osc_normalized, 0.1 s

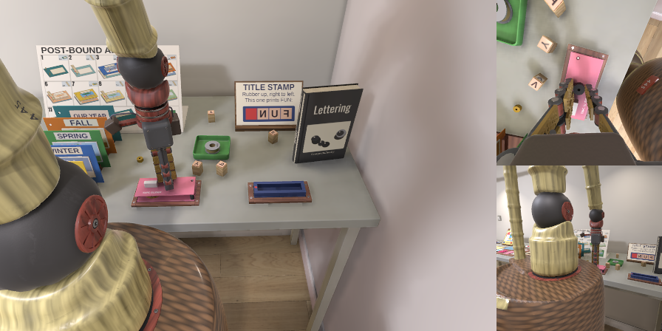R 364 93 54, 1 1 -100, -78 -62 -1, 21. Base. Camera -81 -252 567, 71 23 -66, 32 -95 2

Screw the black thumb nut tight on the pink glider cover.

[0.003, 0.004, -0.001, 0.004, -0.004, -0.268, 0.77, 0.000, 0.000, 0.000]
